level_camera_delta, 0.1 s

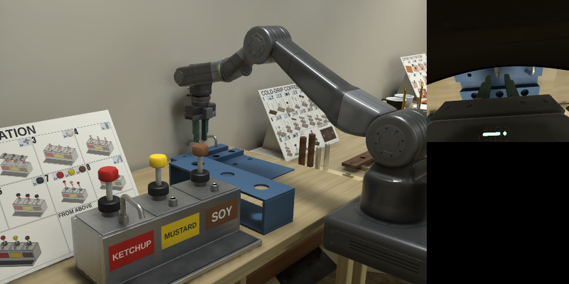R -41 431 1552, 0 100 0, 69 0 73, 29. Base. Camera 503, 0 28 96, 100 -1 0

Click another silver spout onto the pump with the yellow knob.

R500524499 B500500500
